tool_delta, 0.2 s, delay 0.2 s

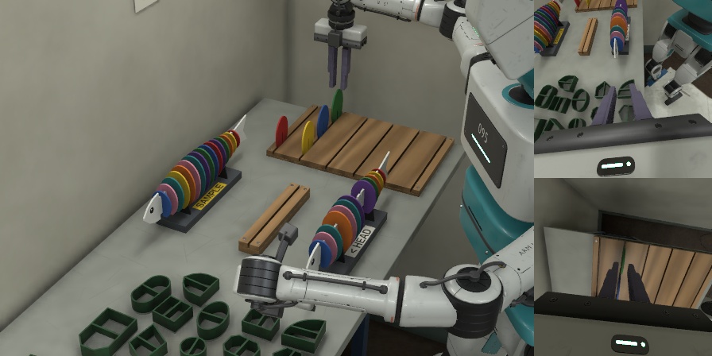R 189 1032 2057, 1 100 0, 89 -1 -46, 20. L 45 994 1156, 21 71 67, 95 0 -30, 30. Base. Camera 2007, 0 54 84, 100 0 0

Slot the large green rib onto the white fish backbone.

R499499527 L500500500
